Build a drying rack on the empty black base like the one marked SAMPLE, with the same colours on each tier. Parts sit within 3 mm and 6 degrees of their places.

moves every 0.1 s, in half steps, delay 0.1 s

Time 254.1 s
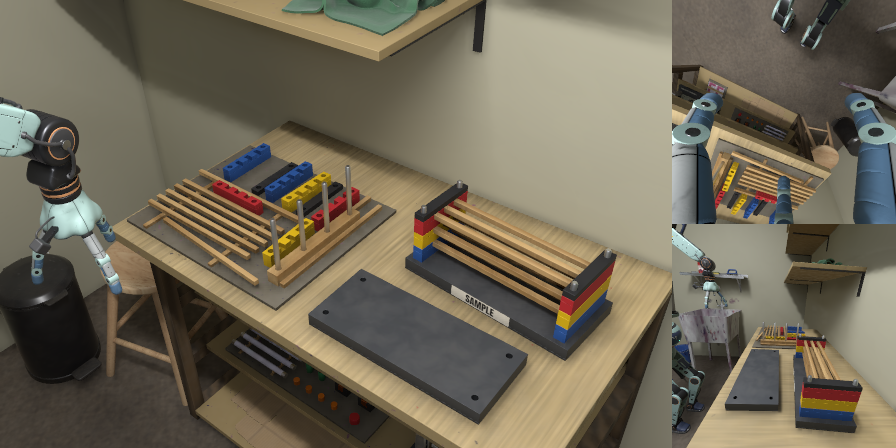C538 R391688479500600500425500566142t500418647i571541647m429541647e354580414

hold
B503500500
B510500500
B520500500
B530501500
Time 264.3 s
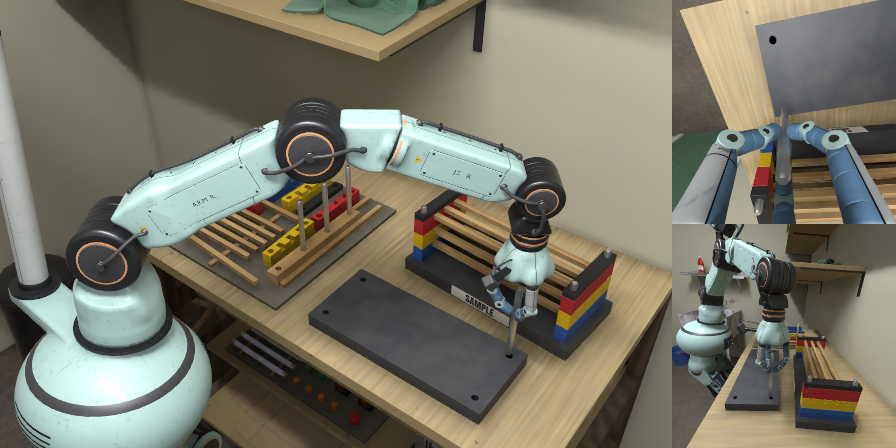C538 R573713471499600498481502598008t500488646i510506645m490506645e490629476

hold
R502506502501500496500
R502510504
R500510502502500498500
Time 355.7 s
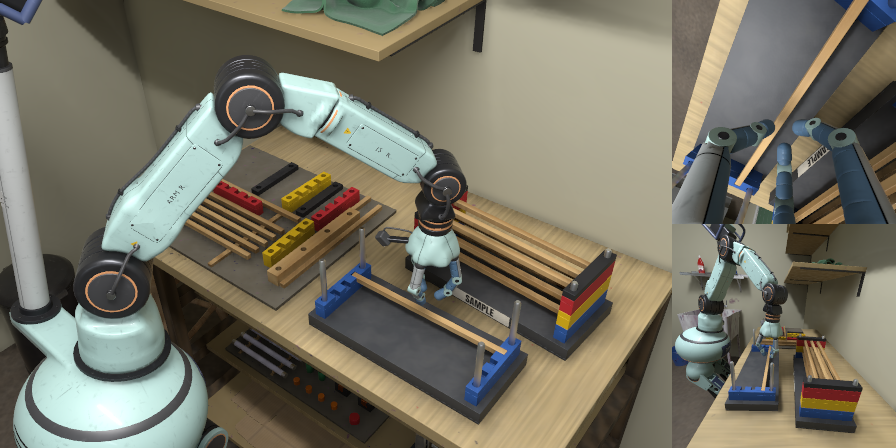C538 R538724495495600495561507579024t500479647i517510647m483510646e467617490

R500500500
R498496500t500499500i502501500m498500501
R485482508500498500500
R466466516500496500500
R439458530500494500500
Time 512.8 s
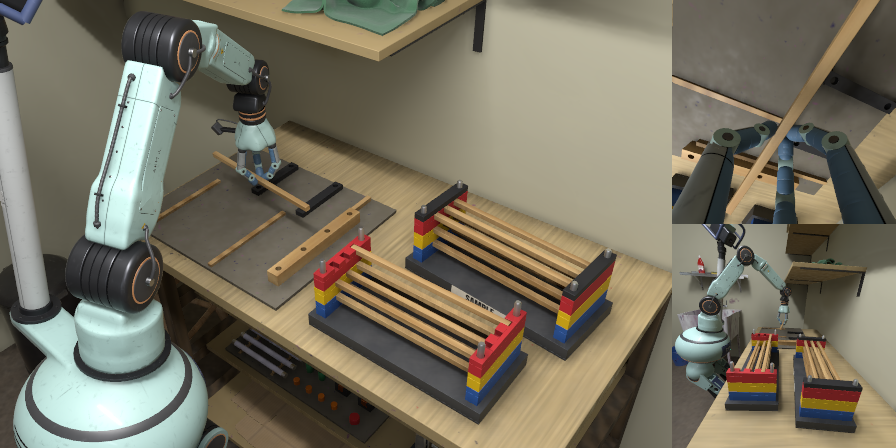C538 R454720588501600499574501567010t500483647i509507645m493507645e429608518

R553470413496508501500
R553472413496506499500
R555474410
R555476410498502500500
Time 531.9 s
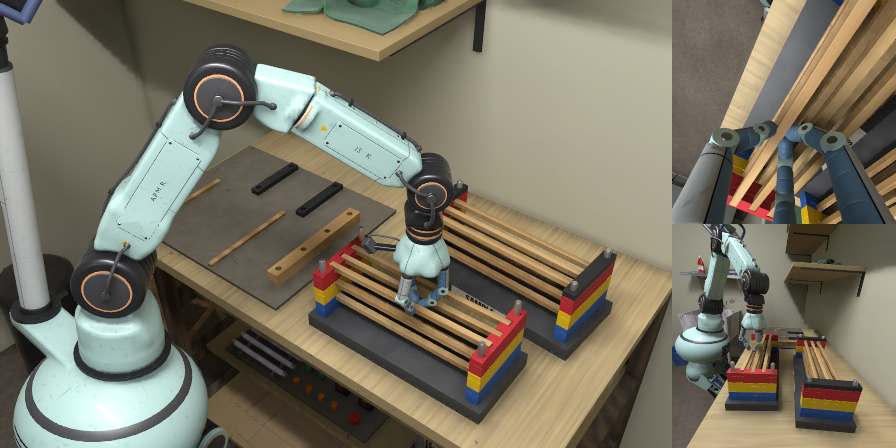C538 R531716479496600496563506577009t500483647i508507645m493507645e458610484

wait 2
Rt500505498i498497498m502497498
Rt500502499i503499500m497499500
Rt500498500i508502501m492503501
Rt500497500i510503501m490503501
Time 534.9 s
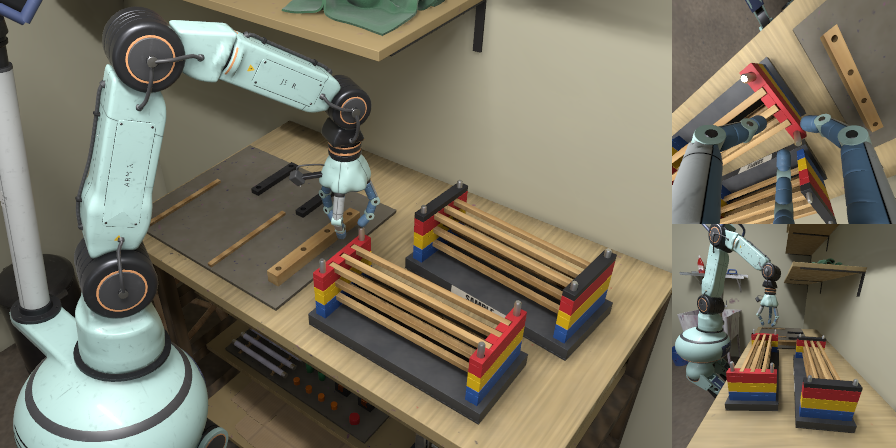C538 R497701524498600496521504598046t500469647i526515647m473515647e430598492

R445520594502468502500
R447524593502468502500
R452530595502468502500
R457532594504468501500
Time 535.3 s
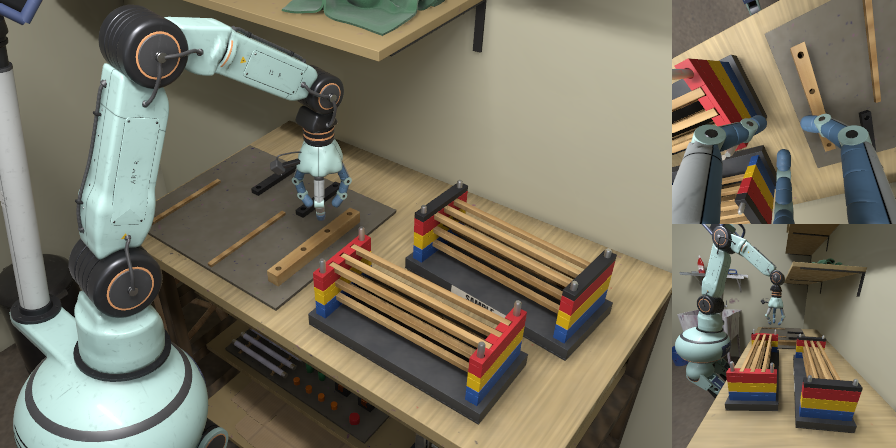C538 R486706545499600497497503600046t500469647i526515647m473515647e430599497

R460536596504466501500
R462538596504466501500
R462540596502466502500
R466540595502468500500
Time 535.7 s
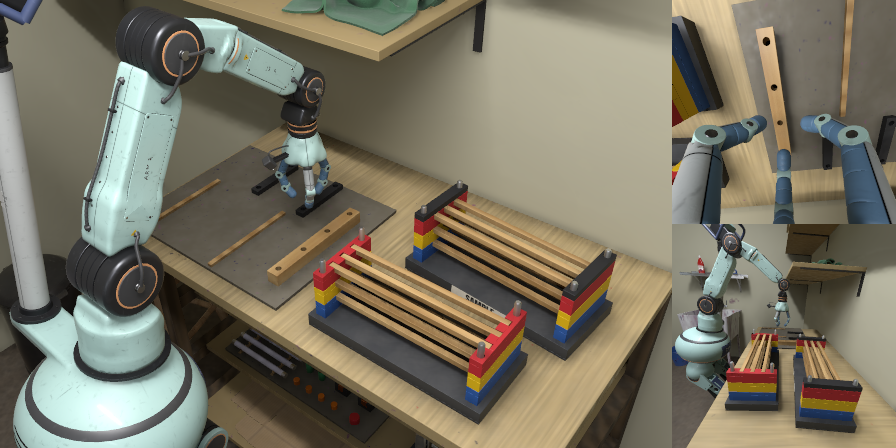C538 R477714566498600497472502596046t500469647i526515647m473515647e434605508

R468538595504470499500
R466538597504470499500
R464536599502470500500
R464532599502470500500
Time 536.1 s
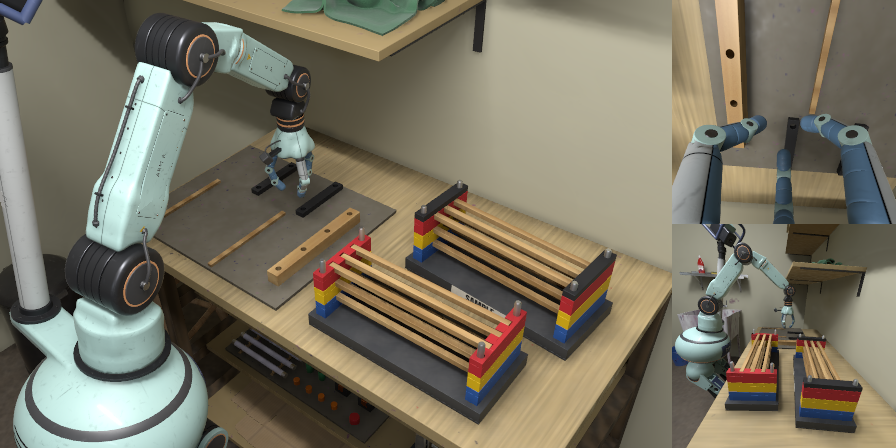C538 R470722587499600498451501587046t500469647i526515647m473515647e436613522

R464528601504472499500
R464526599504474499500
R462524602502474500500
R462522600502476500500
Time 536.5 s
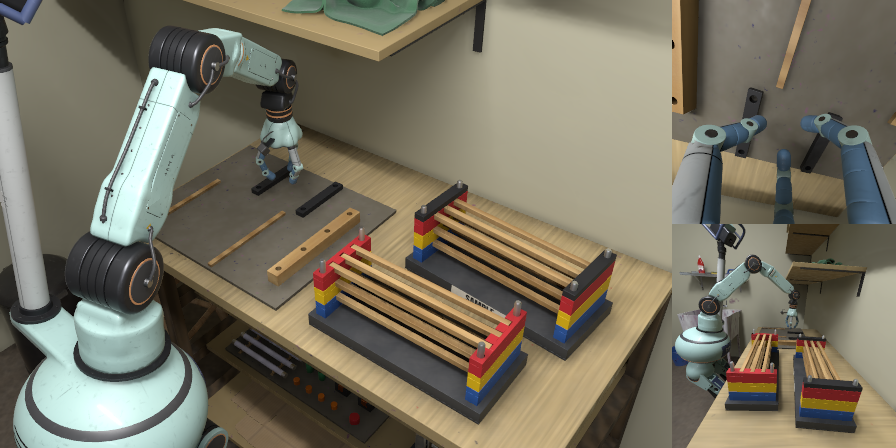C538 R461728611500600499432501574046t500469647i526515647m473515647e435625537

R462524600504478499500
R465522589504480499500
R472522568502486500500
R481520545502492500500
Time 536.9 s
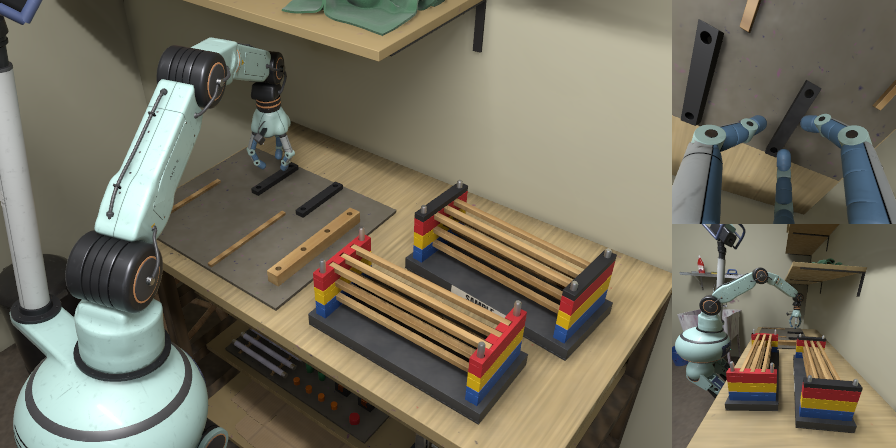C538 R454733628500600499424501565046t500469647i526515647m473515647e433639549

R493514521502496500500
R499504506502498500500
hold
R500500500
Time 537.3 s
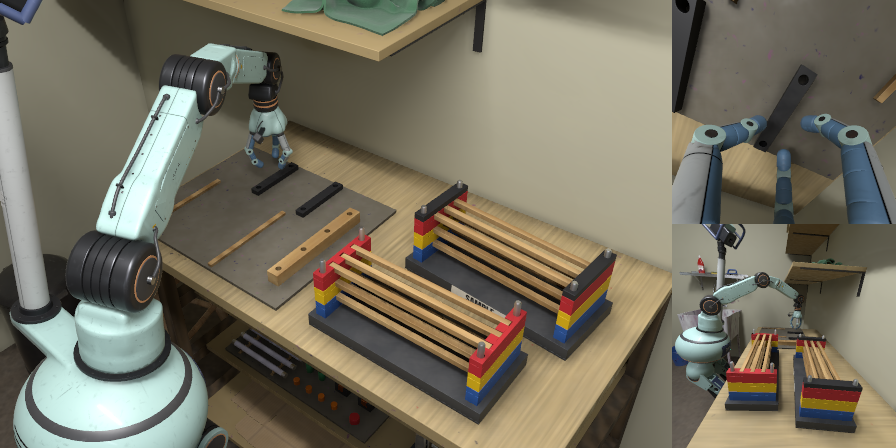C538 R453734630500600500423500564046t500469647i526515647m473515647e432642551

R500504500
R498516500
R498528500
R498538500
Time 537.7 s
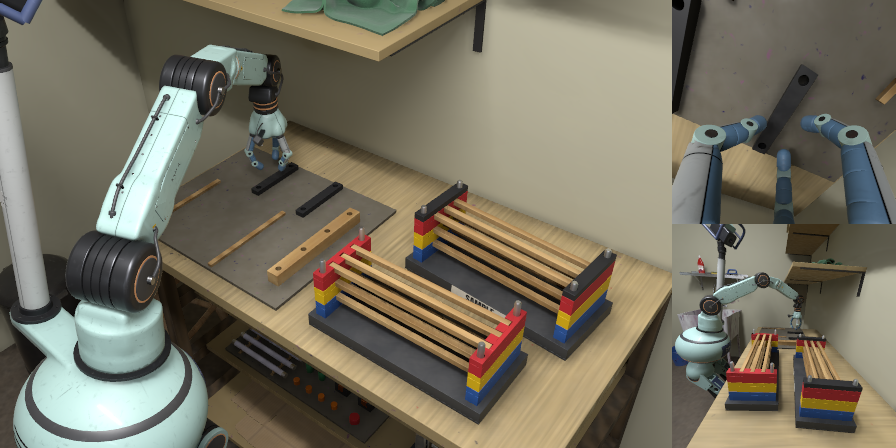C538 R453737630500600501423500564046t500469647i526515647m473515647e432643551

R500542498
R500534500
R500526500
R500516500
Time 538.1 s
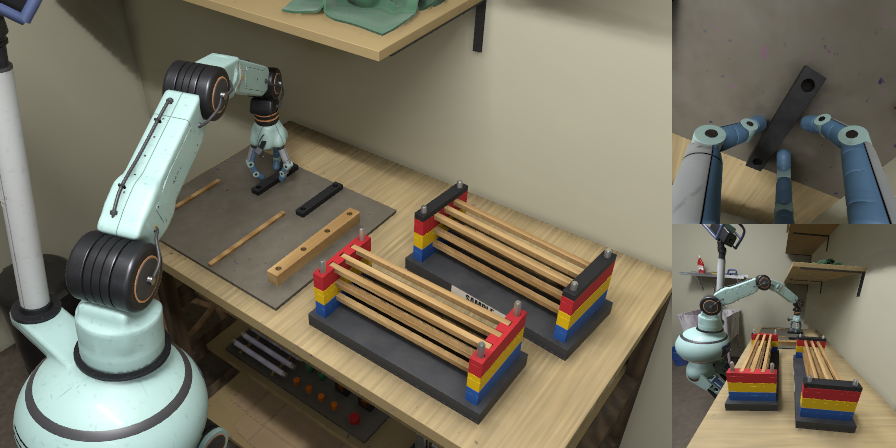C538 R453745630500600500423500564046t500469647i526515647m473515647e433647553

hold
hold
Rt500505500i495497499m506497499
hold
Rt500505500i495497500
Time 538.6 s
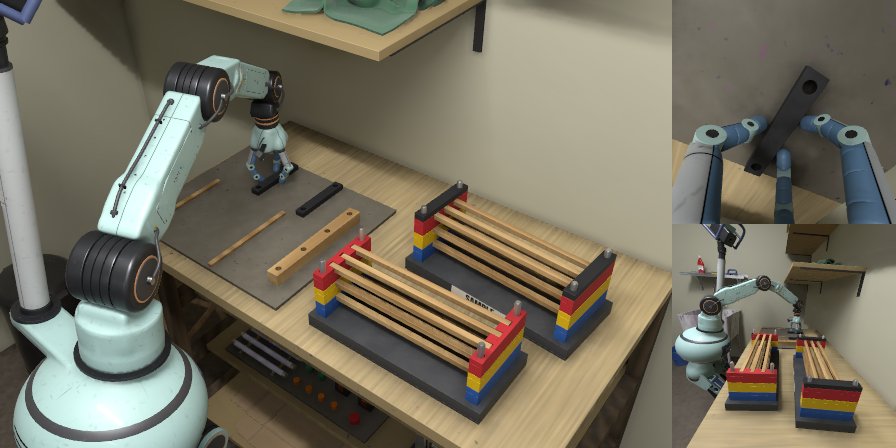C538 R453745630500600501423500564038t500472647i523513647m476514647e433647553

Rt500505500i496498500m504497500
Rt500505500i496498500m504498500
Rt500500499i495497500m501499500
Rt500499500m499500500
Ri495496500
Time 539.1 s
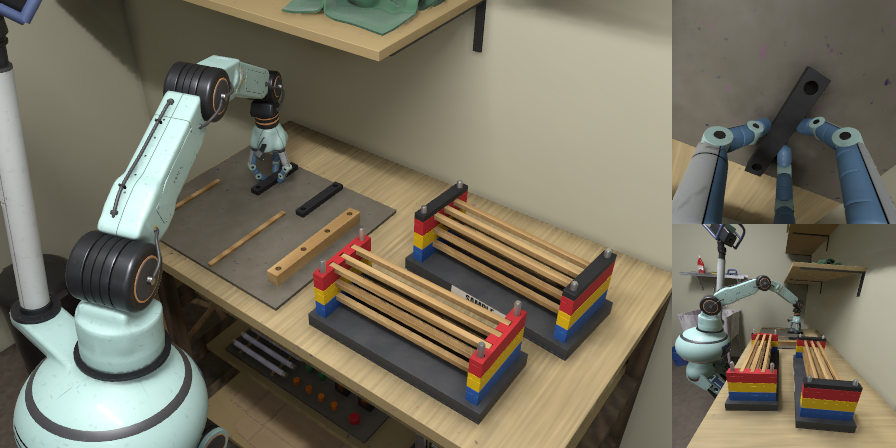C538 R453745630500600501423500564032t500474647i519512647m480512647e433647553

Rt500504499i498498499m503498499
Rt500508497i495496497m508495497
R500498500t500510497i494495496m510494496
R500486500m507495497
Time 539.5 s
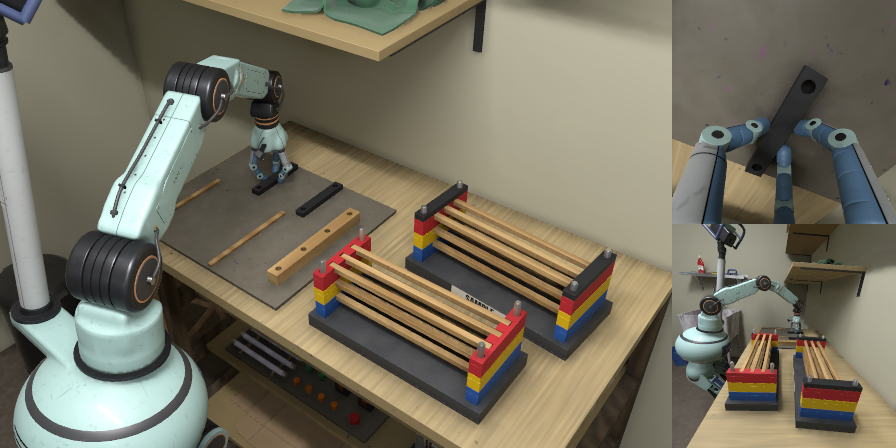C538 R453745630500600501423500564027t500475647i516511646m483511646e433647553

R500470500i495494497m503496498
R498460500i494494497m504495498
R498456500
R500462500
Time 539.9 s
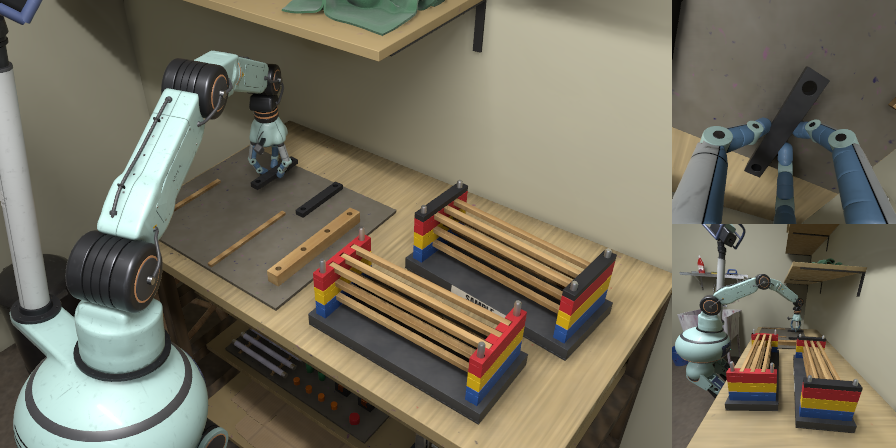C538 R453739630500600501423500564025t500475647i514511646m485511645e432643551

R502472500
R500486500
R500494500
hold
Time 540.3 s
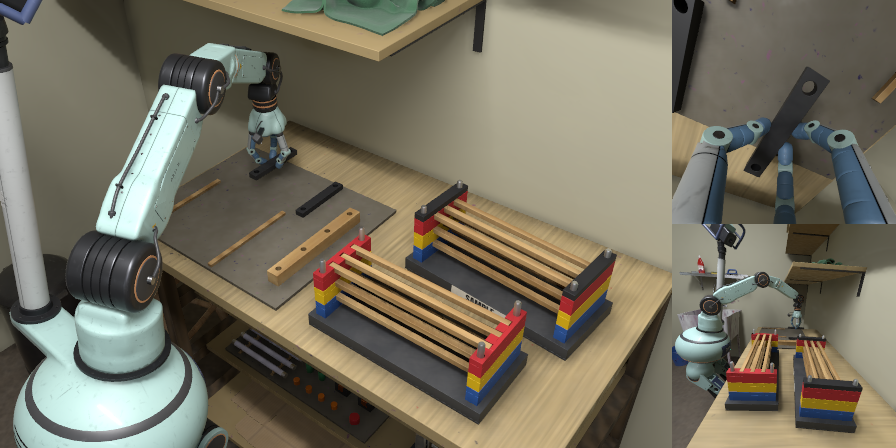C538 R453734630500600501423500564024t500475647i513511646m485511645e432641550

hold
R506488481
R509474459500498500500
R516466432
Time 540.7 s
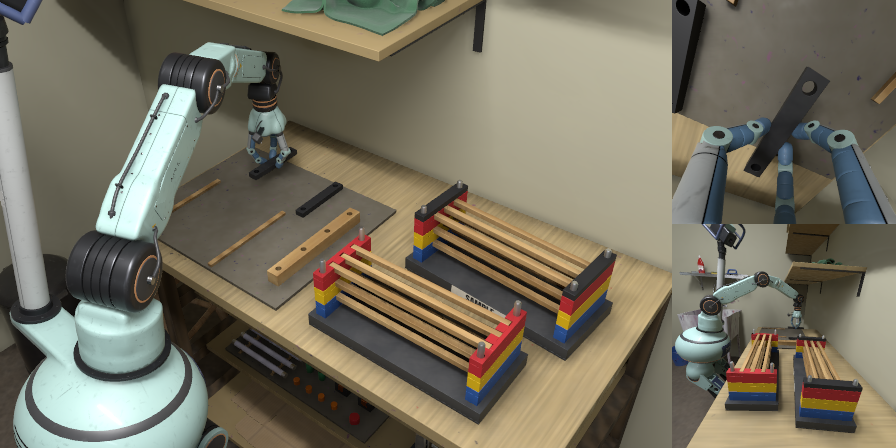C538 R454731626500600501423500563024t500475647i513511645m485511645e432636547

R519466413500498498500
R522468402498498498500
R521468399
R523466398498498500500
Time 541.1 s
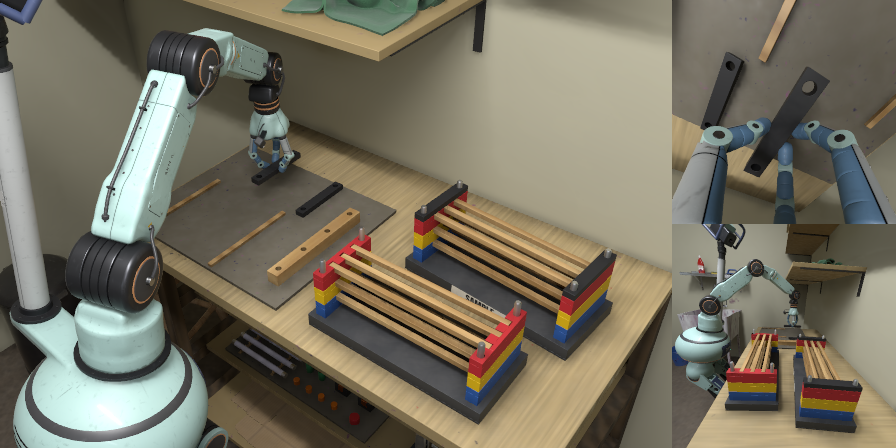C538 R458724606501600501422501562024t500475647i513511645m485511645e433620533

R524464400498498498500
R526462400498500498500t500508497i497494498
R524462404498502498500
R526460404
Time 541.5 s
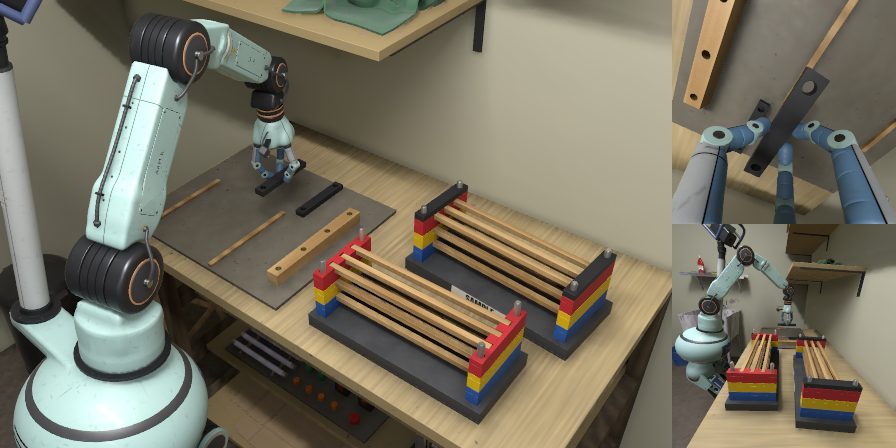C538 R463717587502600501421501562024t500475647i513511646m485511645e431607517

R526460406498502498500
R528458406
R528456406496502501500
R531456407496502501500
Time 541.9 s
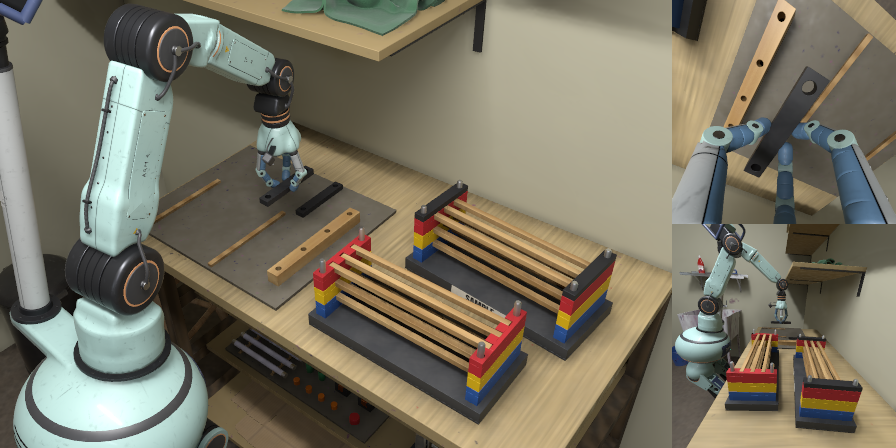C538 R469708566503600500422502563024t500475647i513511646m485511645e427599501

R531458407498502498500
R531458407
R531458407498500498500
R531458409
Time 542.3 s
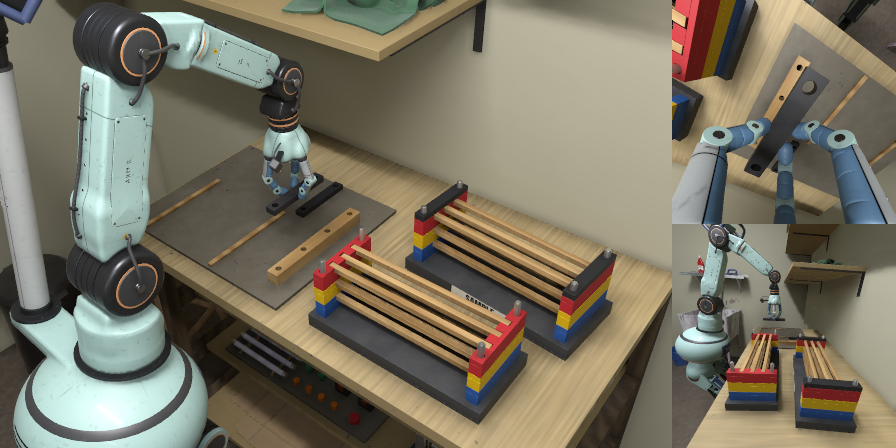C538 R476698543504600500423503564024t500475647i513511646m485511645e420595488

R528460416
R522468433
R515478456498500498500
R509490479
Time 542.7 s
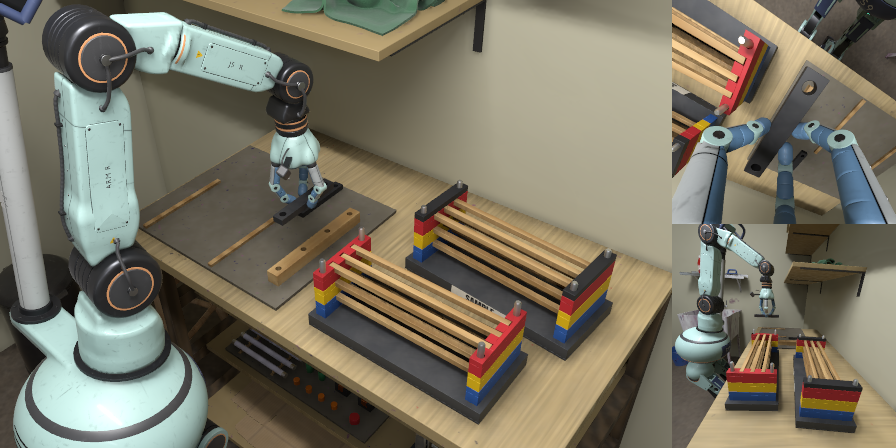C538 R480691528504600499423504564024t500475647i513511646m485511645e413593482

hold
R502500500
Ri497493497m502495498
R502500498
